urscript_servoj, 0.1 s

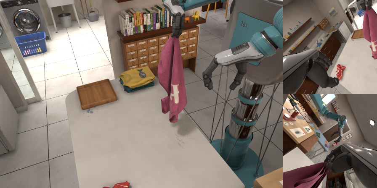R joints 68 32 -44 104 86 -73 -28, 462 -50 533, 26 23 -94, 7 96 25, 0, tips 17 46 122, 25 53 124, 4 52 123. L joints 63 60 -36 102 78 -78 4, 502 309 522, 9 -5 -99, -87 49 -10, 46, tips 15 -16 124, 21 -77 125, 4 -78 125. Torso joints 524. Base. Camera 875 715 899, -24 -75 -61, -93 36 -7
servoj([1.1825, 0.5593, -0.7741, 1.8196, 1.5085, -1.2705, -0.4802]) # right
rq_move(255) # right
set_thumb([0.017, 0.046, 0.122]) # right
set_index([0.025, 0.053, 0.124]) # right
set_middle([0.004, 0.052, 0.123]) # right
servoj([1.0972, 1.0413, -0.6294, 1.7876, 1.3642, -1.3641, 0.0679]) # left
rq_move(132) # left
set_thumb([0.015, -0.016, 0.124]) # left
set_index([0.021, -0.077, 0.125]) # left
set_middle([0.004, -0.078, 0.125]) # left
set_torso([0.524])
set_base([0.000, 0.000, 0.0000])

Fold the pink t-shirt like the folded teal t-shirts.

servoj([1.1862, 0.5567, -0.7713, 1.8151, 1.5334, -1.2850, -0.5141]) # right
set_thumb([0.018, 0.067, 0.112]) # right
set_index([0.020, 0.037, 0.117]) # right
set_middle([0.005, 0.046, 0.120]) # right
